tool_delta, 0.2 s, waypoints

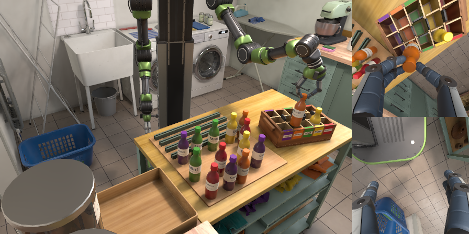R -188 1158 1548, 1 100 -9, 15 -9 -98, 126, tips 0 -75 146, 12 74 147, -12 74 147. L 605 597 1083, -7 100 3, 96 8 -29, 16, tips 0 17 145, 12 -17 147, -12 -16 147. Base. Camera 1731, 1 56 83, 100 -1 0

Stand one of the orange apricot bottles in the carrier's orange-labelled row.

R500500500i500500500m500500500 L499500512499500500485t500476489i500520492m500517493 B500500500
